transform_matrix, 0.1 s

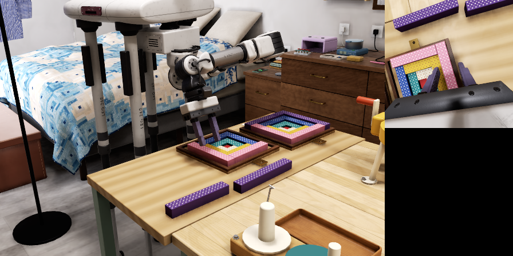R 603 -282 935, 41 -8 -91, -19 -98 0, 46. Camera 1337 -1129 1391, -64 68 -35, 74 68 -4
matrix: 0.893 -0.190 0.408 0.603 -0.172 -0.982 -0.081 -0.282 0.416 0.002 -0.909 0.935; gripper: 0.046

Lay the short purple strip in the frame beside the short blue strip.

matrix: 0.854 -0.339 0.395 0.617 -0.308 -0.941 -0.143 -0.302 0.420 0.001 -0.907 0.938
